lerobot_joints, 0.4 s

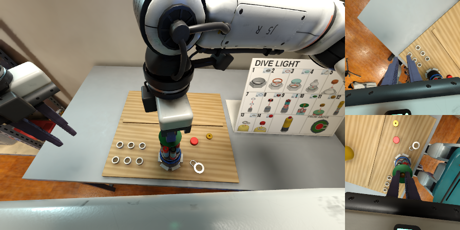R joints 96 14 -79 117 -80 98 6, 301 -2 1016, 0 1 -100, -99 -14 0, 15. L joints 141 67 -124 136 -68 88 114, 299 265 1025, 0 1 -100, 78 -63 0, 25. Torso joints 367. Base. Head -2 55. Camera 142 -3 1325, 57 -2 -82, -4 -100 0
{"right_j1.pos": 95.6, "right_j2.pos": 13.6, "right_j3.pos": -78.7, "right_j4.pos": 116.5, "right_j5.pos": -79.6, "right_j6.pos": 98.5, "right_j7.pos": 6.0, "right_grip.pos": 12, "left_j1.pos": 140.7, "left_j2.pos": 67.3, "left_j3.pos": -123.5, "left_j4.pos": 135.9, "left_j5.pos": -67.7, "left_j6.pos": 87.7, "left_j7.pos": 113.7, "left_grip.pos": 19, "t1.pos": 367.0, "forward.pos": 0.0, "left.pos": 0.0, "turn_left.pos": 0.0, "pan.pos": -2.0, "tilt.pos": 54.9}

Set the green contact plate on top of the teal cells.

{"right_j1.pos": 94.2, "right_j2.pos": 13.4, "right_j3.pos": -80.2, "right_j4.pos": 117.1, "right_j5.pos": -81.6, "right_j6.pos": 97.4, "right_j7.pos": 5.6, "right_grip.pos": 9, "left_j1.pos": 140.8, "left_j2.pos": 67.4, "left_j3.pos": -123.5, "left_j4.pos": 135.9, "left_j5.pos": -67.7, "left_j6.pos": 87.7, "left_j7.pos": 113.7, "left_grip.pos": 19, "t1.pos": 367.0, "forward.pos": 0.0, "left.pos": 0.0, "turn_left.pos": 0.0, "pan.pos": -1.9, "tilt.pos": 54.9}
